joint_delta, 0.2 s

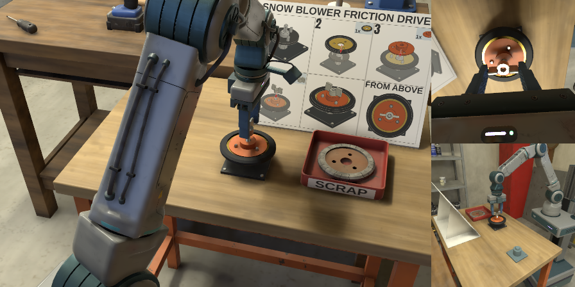R joints 14 27 23 98 -11 58 -84, 570 29 106, 0 2 -100, -100 -10 0, 51. Torso joints 458. Camera -225 -336 718, 69 39 -60, 48 -88 -2

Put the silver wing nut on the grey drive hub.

R500502499506499492501489
